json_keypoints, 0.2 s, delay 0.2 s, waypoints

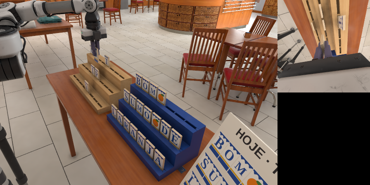R 617 160 257, 0 0 -100, 100 0 0, 7. Base. Camera 269 -709 592, 49 69 -52, 82 -57 2
{"arm": {"points": [616.9, 159.4, 377.1, 603.8, 159.6, 257.1, 631.1, 159.7, 257.2]}, "base": [0.0, 0.0, 0.000]}

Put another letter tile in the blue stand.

{"arm": {"points": [639.6, 56.9, 399.6, 629.4, 57.2, 279.7, 649.7, 57.4, 279.6]}, "base": [-0.7, 0.3, 0.000]}
